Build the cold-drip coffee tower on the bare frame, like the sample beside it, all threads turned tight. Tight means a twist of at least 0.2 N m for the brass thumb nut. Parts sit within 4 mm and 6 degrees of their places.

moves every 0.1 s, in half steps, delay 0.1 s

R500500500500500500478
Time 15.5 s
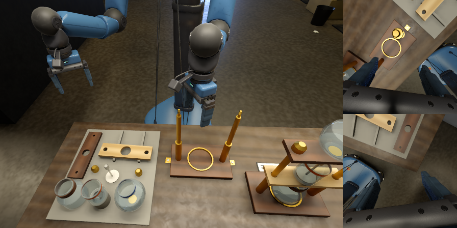C547 R409606383498600493413495452094e437573457 L519607347497600491457506590094e543575424

R489498498494502498500 L509502505
R471498496488508492500 L525506511
R454498494481512488500 L542514519
R443496492474514487500 L557520526
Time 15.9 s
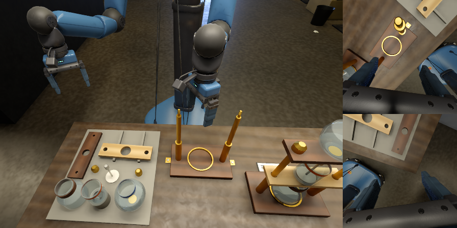C547 R403606382503599485410496456083e434574459 L524608349497600492457506590094e545577426

R439494491472516486500 L563520529
R439494491472516486500 L564520530
R437496490472516489500 L555518525
R437496490471516490500 L539514516
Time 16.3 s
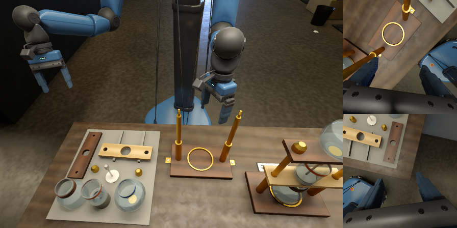C547 R391605380509594466406497467072e429574463 L536612354497600491457506590094e550580433

R434494490470516492500 L522508509
R434494490470518492500 L507502504
R436494491470518492500
R434494493471516493500
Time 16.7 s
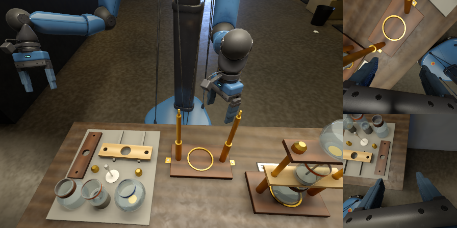C547 R375604377509581442402498482072e423574468 L540614356497600491457506590094e552582436

R434492493470516495500
R434492490469516496500
R433492491470518498500
R434490493470518498500
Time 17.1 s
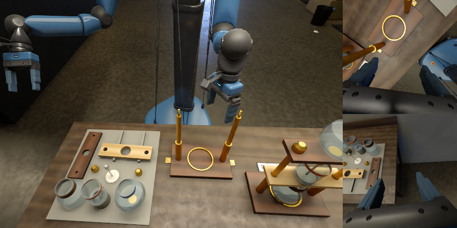C547 R362603375504568427400499493072e419574471 L540614356497600491457506590094e552582436

R434490493470516498500
R433492494470516500500
R440492495473516500500
R453494496479514500500
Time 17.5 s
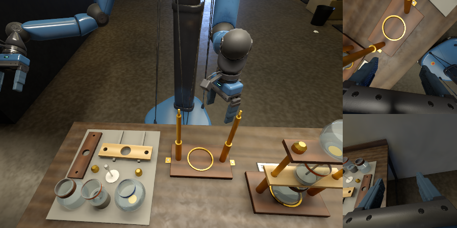C547 R348601374495550414400500506072e415573473 L540614356497600491457506590094e552582436

R470494498486508501500
R489498501
R499500501499502501500 L501500501
hold
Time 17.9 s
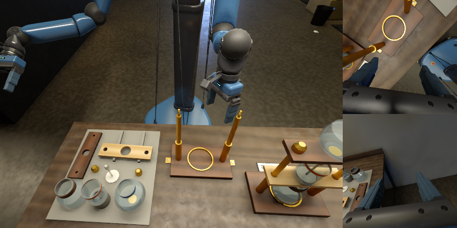C547 R342600374490542410401500511072e413572473 L540614356497600492457506590094e552582436

hold
B500499504
B501498515
B503496530
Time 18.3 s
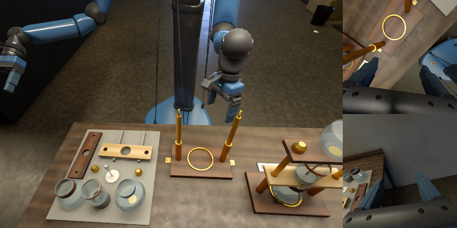C547 R344600371491542410400500509072e413572471 L542614357497600491456506589094e553582437

B505494544
B506492555
R500500497 B507491564
B507491569
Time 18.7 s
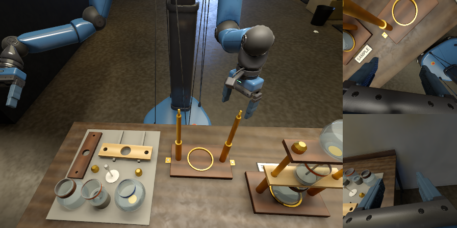C547 R364600344506542410400500493072e416572454 L562614362498600491442506581094e559582443

B507491571
B507491569
B507491564
B506493555
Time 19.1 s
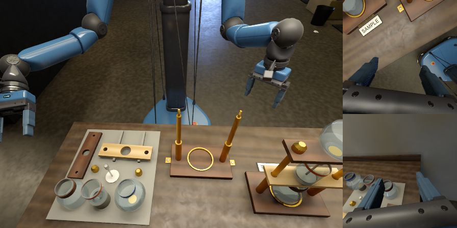C547 R393600317523542412403500475072e422572438 L583614372500600491428506569094e565582450

B504494544
B503496532
B501498517
hold
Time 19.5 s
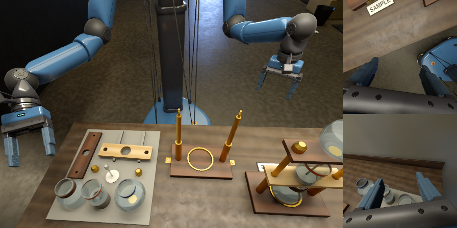C547 R414600303534542416407500463072e429572424 L596614381501600491420506559094e569582457

hold
hold
hold
hold
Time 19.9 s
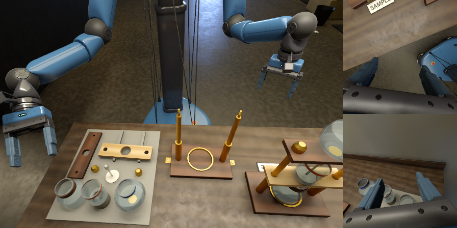C547 R414600303534542416407500463072e429572424 L596614381501600491420506559094e569582457

hold
R500506500e500508500 L500508500e500508500
R499520501e500520500 L500520500e500520500
R499534501e500534500 L499532501e500534500
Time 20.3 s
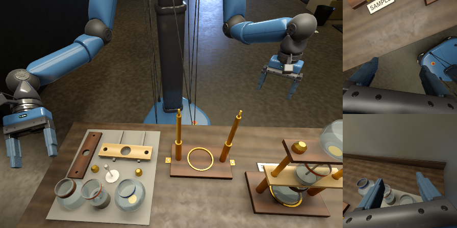C547 R414603303534542416407500463072e429574424 L596616381501600491420506559094e569584457

R500544500e500540500 L500544500e499542501
R501550499e500542500 L500552500e499544504
R501548499e500540500 L500550500e500542503
R500542500e500540500 L500542500e500540500
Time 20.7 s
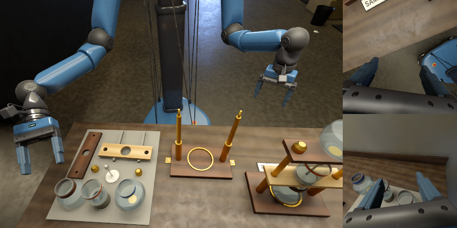C547 R414613303534542416407500463072e429583424 L596627381501600491420506559094e569593458

R499538501e500540500 L501538501e500540500
R499536501e500540500 L501536501e500540500
R500536500e500540500 L500536500e500540500
R500538500e500542500 L500538500e500540500
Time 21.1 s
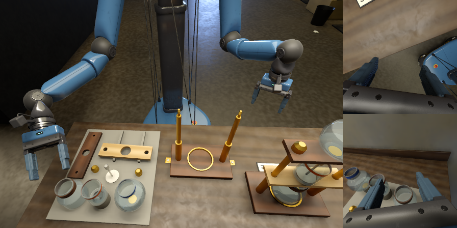C547 R414622303534542416407500463072e429591424 L596635381501600491420506559094e569602458

R501542501e500542500 L500540500e500542500
R501542501e500542500 L500540500e500542500
R500534500e500542500 L500534500e501540499
R500520500e500536500 L500522500e501534496
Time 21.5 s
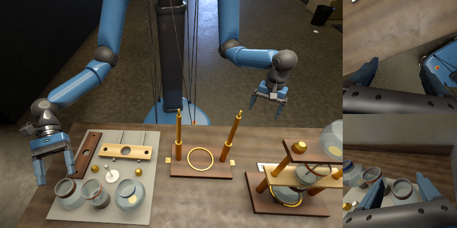C547 R414631303534542416407500463072e429601424 L596644381501600491420506559094e569611458

hold
hold
hold
hold
